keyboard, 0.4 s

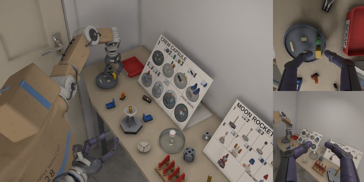R -103 880 683, 50 7 86, 85 -20 -48, 32, tips 0 -25 146, 0 24 147. L -148 1309 1463, 0 100 0, 87 0 49, 30, tips 0 23 146, 0 -23 147. Base. Camera 1362, -1 70 71, 100 2 0

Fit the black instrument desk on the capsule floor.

L> d5 r28 s3 i1 e2 z14 thumb 0 12 0 index 0 -12 0
